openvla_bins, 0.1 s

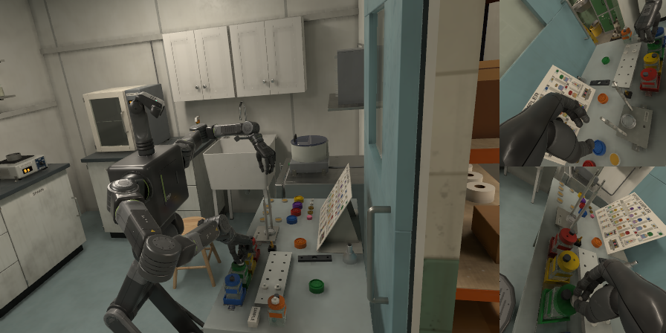R -38 351 1329, 10 94 32, 64 -31 70, 2, tips 14 36 125, 24 54 125, 6 54 124, -9 40 64, -21 39 58. L 76 20 1689, 10 94 31, -59 -20 78, 27, tips 15 -26 125, 24 -67 125, 6 -68 125, -10 -40 66, -21 -39 60. Base. Camera 867, -10 -94 -32

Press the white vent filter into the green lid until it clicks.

128 131 129 128 128 128 0 128 129 127 128 127 127 128 127 128 128 128 127 128 128 128 128 128 128 128 128 128 72 128 128 128 128 128 128 128 128 128 128 128 128 128 128 128 128 128 128
